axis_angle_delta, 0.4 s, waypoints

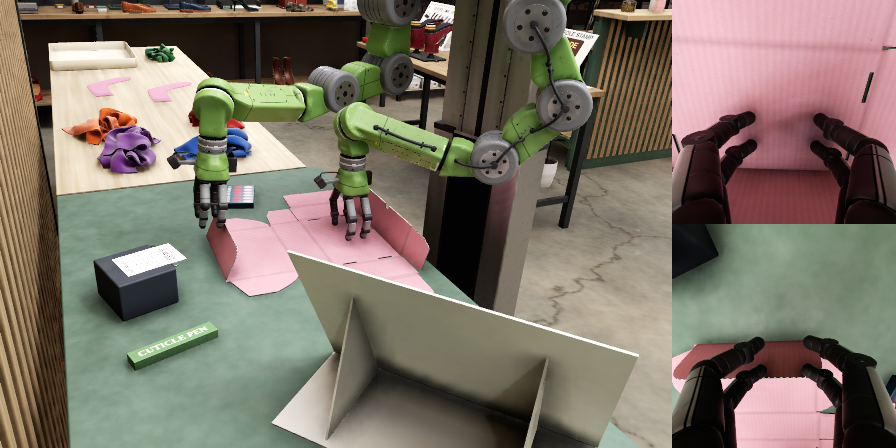R 571 -200 74, 11 0 -99, -33 -94 -4, 42, tips 18 -29 146, 18 29 146, -18 29 146, -18 -29 147. L 274 -74 18, 0 0 -100, -29 -96 0, 64, tips 18 40 147, 18 -40 147, -18 -40 147, -18 40 147. Base. Camera 1125 877 637, -58 -69 -43, -77 63 4

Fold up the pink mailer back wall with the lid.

right position: 1.7 -0.5 2.3; rotation: -0.07 -0.20 -0.98 13.1; gripper: 4.2; thumb: 0.0 -0.1 0.0; index: 0.0 0.0 0.0; middle: 0.0 -0.1 0.1; ring: 0.0 0.1 0.0
left position: 0.0 0.2 -1.6; rotation: -0.76 0.52 -0.40 0.9; gripper: 6.2; thumb: 0.0 0.0 0.0; index: 0.0 0.1 0.1; middle: 0.0 0.3 0.1; ring: 0.0 0.3 0.1
base: 0.0 0.0 0.0
